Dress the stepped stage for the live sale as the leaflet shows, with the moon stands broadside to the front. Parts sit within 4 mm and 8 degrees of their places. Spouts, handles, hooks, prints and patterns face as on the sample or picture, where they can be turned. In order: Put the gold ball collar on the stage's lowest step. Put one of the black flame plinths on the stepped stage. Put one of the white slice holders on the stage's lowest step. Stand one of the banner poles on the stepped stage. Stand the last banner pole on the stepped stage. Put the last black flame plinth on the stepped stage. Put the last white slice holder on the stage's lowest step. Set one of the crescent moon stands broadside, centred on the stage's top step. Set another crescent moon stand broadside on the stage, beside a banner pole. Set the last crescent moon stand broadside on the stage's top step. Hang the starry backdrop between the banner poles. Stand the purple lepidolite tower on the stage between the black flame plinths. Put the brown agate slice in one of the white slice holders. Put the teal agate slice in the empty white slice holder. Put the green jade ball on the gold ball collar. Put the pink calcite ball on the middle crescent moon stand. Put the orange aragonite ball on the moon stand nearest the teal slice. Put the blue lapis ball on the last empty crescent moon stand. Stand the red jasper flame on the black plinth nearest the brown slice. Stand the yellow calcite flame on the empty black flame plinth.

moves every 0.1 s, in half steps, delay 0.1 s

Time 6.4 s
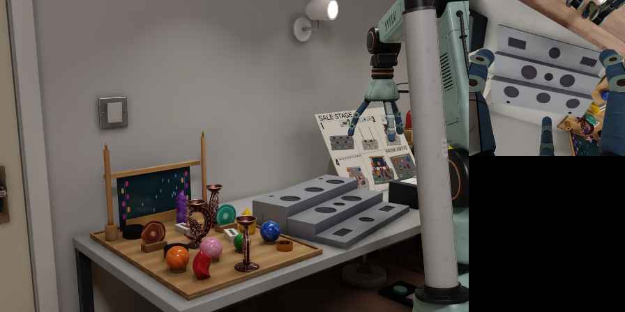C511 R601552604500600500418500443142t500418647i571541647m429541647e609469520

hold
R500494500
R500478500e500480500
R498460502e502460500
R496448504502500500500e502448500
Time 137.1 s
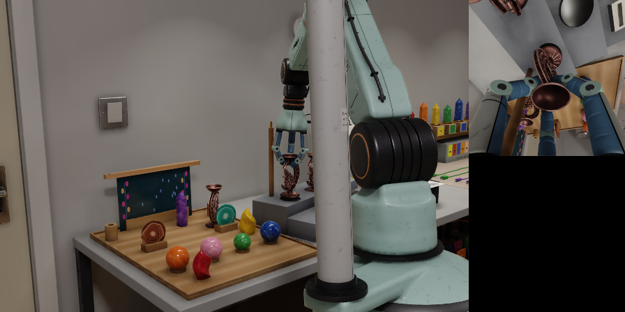C511 R538572604493600499484498401010t500488644i511507645m489507645e554471528

R502508502
R500508500
R500508500
R500510500
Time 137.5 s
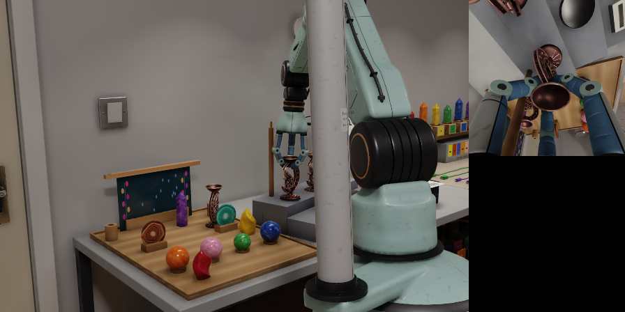C511 R538574605493600497485496401010t500488644i511507645m489507645e554472530

R500510500
R500508500
R500504498i483495491m518496491
R500498500
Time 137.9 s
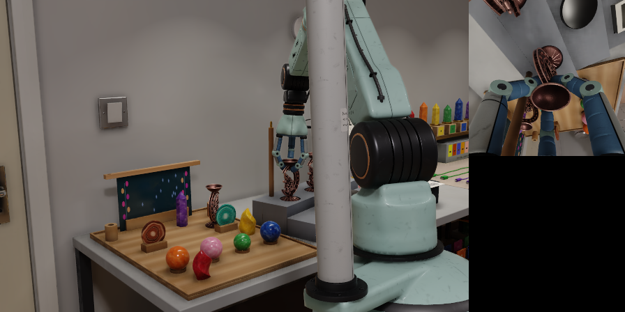C511 R538576605493600497485496401010t500488644i511507645m489507645e554473531

R500498500
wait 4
R500500500t500506497i485495492m515495492
Rt500503499i493498497m507498497
Rt500499500i501500500m500501500
R502500500t500497500i502501500m498501500
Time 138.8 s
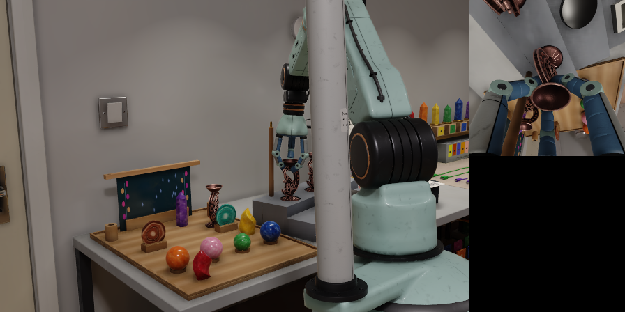C511 R538576605493600497485496401010t500488644i512508645m489507645e554473531

Rt500495500i503502500m497502500
Rt500485501i512507500m487507500
Rt500475502i524513501m474515500
Rt500477502i521511501m476514500
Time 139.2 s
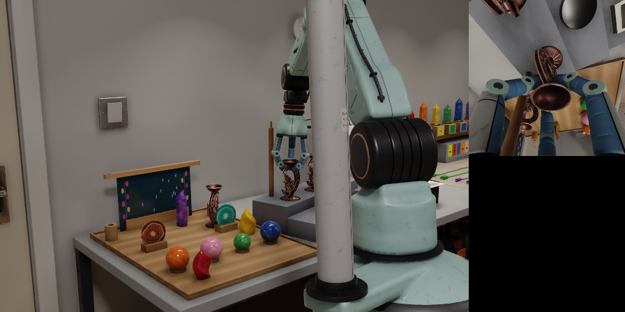C511 R538576605493600497485496401021t500482645i516510645m485509645e554473531

Ri514507501m485508501
Ri505502500m496502500
Rt500498500m500499501
R500490500
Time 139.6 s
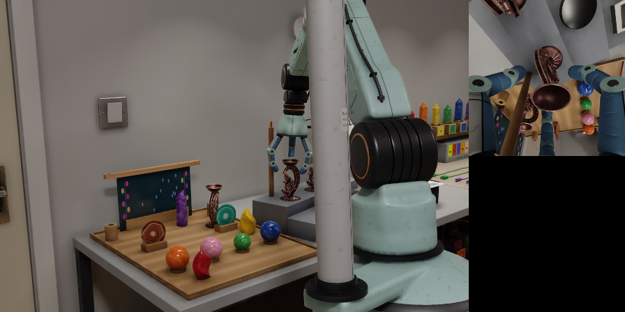C511 R538576605493600497485496401067t500459647i536521647m463522646e554473531

R500478500
R502464500500502500500
R504454500
R498462500500510500500
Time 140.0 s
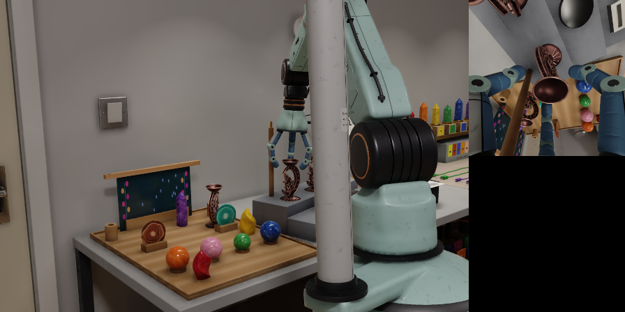C511 R538570605493600497484496401067t500459647i536521646m464521647e554470528

R492480499500520500500t500502500i498499500m502499500
R486492495498528498500t500503499i496498499m504498499
R481494493498534498500t500501500i499500500m501500500
R479494493500538500500t500504499i495497499m505497499
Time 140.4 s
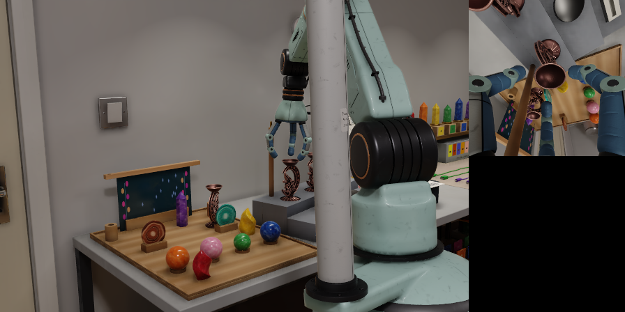C511 R537566604493600498472496404064t500460646i535520646m465520647e554469527

R481494493500538500500t500500501i500500501m501500500
R481494493500538500500t500503499i496497499m505497499
R481494493500538500500t500500501i501500501m499500501
R479494493500536500500
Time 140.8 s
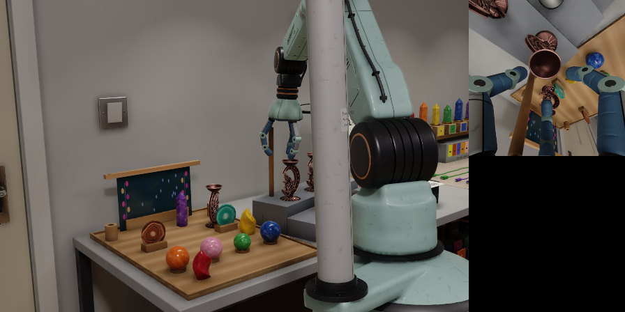C511 R532564603493600500442496418057t500463646i532518646m469518646e552468524

R479494493498536500500
R481496493498538498500i501501500m499501500
R481496493500538498500
R479494493500536500500
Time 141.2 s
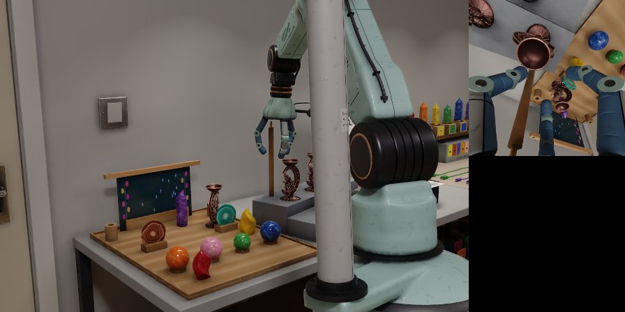C511 R529563601494600501424496435060t500462647i533519647m467519647e551467523

R479494493500536500500
R481496493500538500500
R479496493498538500500
R479496493498536500500
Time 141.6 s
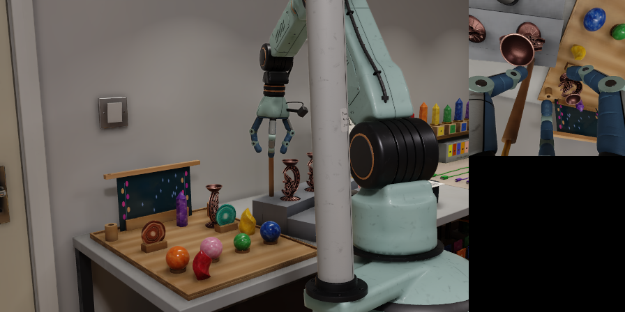C511 R524562600495600503409497459060t500462647i533519647m467519647e549466521

R482496495500536500500
R481496493500538500500
R479496493500538500500
R480496495500536500500
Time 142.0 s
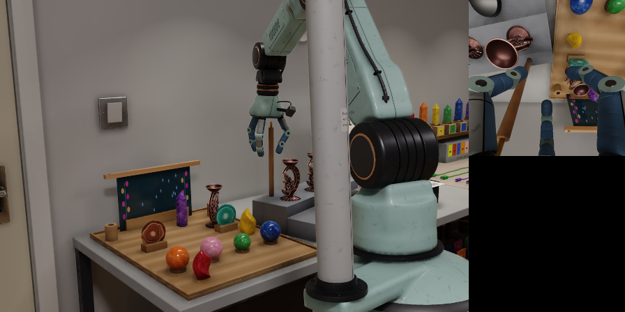C511 R519561598496600504401496490060t500462647i533519647m467519647e547466520

R480496495500536500500
R480498495498536500500
R480498495498538500500
R479500493500538500500
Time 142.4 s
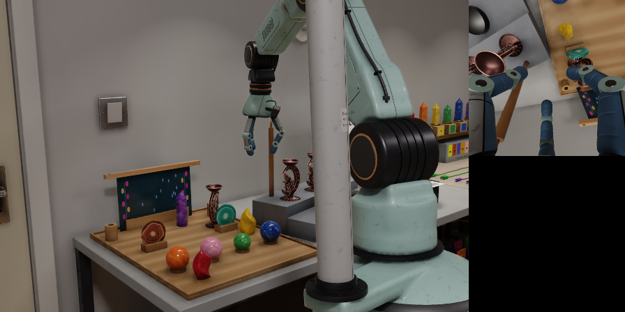C511 R516560598497600505401496514060t500462647i533519647m467519647e546466519

R479500493500536500500
R480500495500536502500
R478502498500538502500
R480504495498538500500
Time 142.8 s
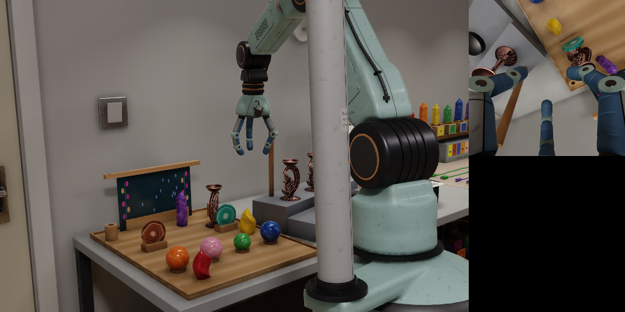C511 R510560596498600505411496544060t500462647i533519647m467519647e543466519

R480504495498536500500
R480504497500536500500
R480504497500538500500
R480504497500538500500
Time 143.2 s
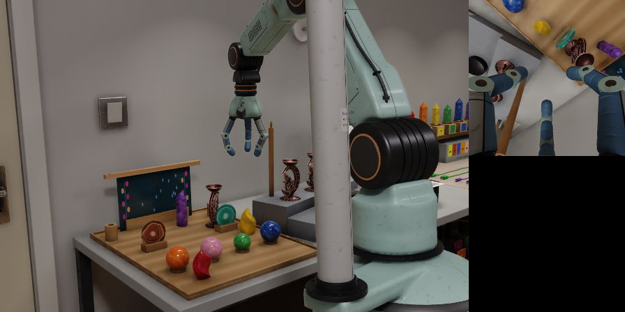C511 R506561596499600505424496565060t500462647i533519647m467519647e541467519

R480506497500536500500
R480506495500536500500
R480506495500536502500
R480506497500536502500
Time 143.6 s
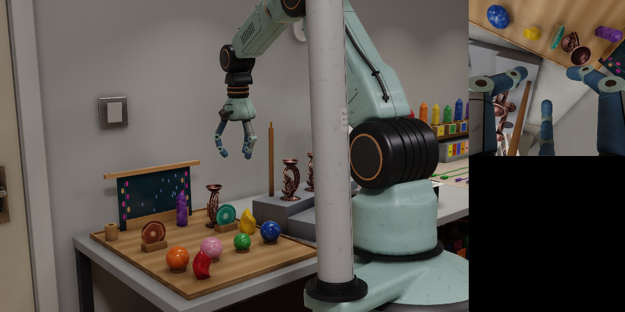C511 R502562595501600505446496584060t500462647i533519647m467519647e539469520

R480506497500538500500
R480506497500538500500
R480506495500536500500
R482506495500536500500
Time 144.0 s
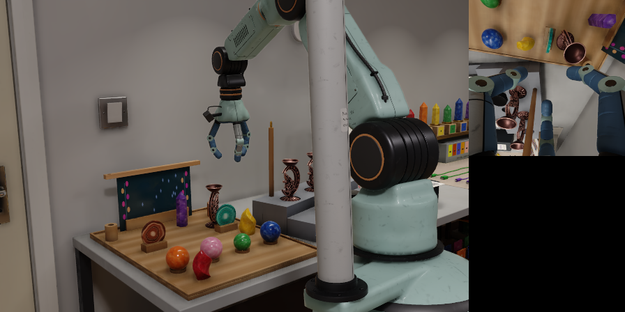C511 R498564594502600505471496596060t500462647i533519647m467519647e536470521

R482506495500538502500
R480508497500538502500
R480506497500536500500
R480506497500536500500
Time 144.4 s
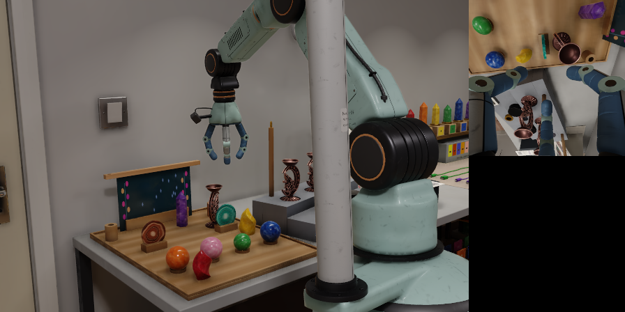C511 R493565593502600504499496600060t500462647i533519647m467519647e534472521

R480506495500538500500
R482508495500538500500
R482506497500536500500
R480506497500536500500
